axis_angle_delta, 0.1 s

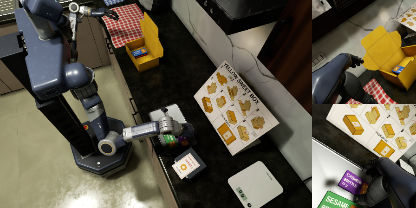R 455 -502 52, 0 0 -100, 99 -15 0, 62, tips 15 8 124, 21 85 125, 4 85 126, -12 86 122, -28 88 109. L 397 379 193, 54 -29 -79, -70 37 -61, 96, tips 15 12 123, 21 -105 124, 4 -106 126, -13 -107 122, -28 -105 102. Base. Camera 114 -841 1067, 25 48 -84, 89 -46 0

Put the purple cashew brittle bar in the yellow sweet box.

right position: 0.0 0.0 -0.2; rotation: -0.08 0.16 -0.98 0.2; gripper: 6.1; thumb: 0.0 0.0 0.0; index: 0.0 0.0 0.0; middle: 0.0 0.0 0.0; ring: 0.0 0.0 0.0
left position: 0.0 0.0 0.0; thumb: 0.0 0.0 0.0; index: 0.0 0.0 0.0; middle: 0.0 0.0 0.0; ring: 0.0 0.0 0.0; little: 0.0 0.0 0.0
base: 0.0 0.0 0.0
